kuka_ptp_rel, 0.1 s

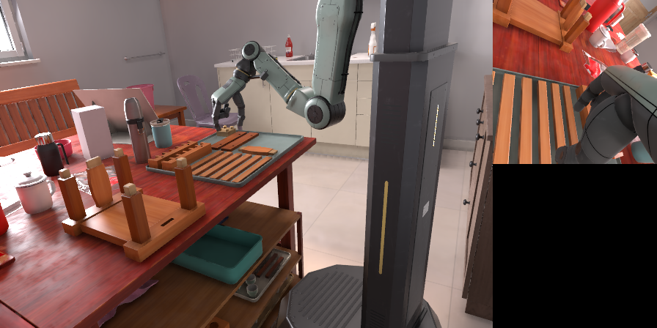R joints 5 2 125 34 -106 -59, 477 76 159, 9 -6 -99, 39 92 -2, 42, tips 19 14 148, 20 98 150, 8 52 89, -13 48 80. Torso joints 651. Base. Camera -407 902 469, 65 -66 -36, -73 -68 -9

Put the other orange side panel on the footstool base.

PTP_REL {A1 2.56, A2 -1.08, A3 -0.83, A4 2.03, A5 0.97, A6 -6.36}
GRIP(42.7)
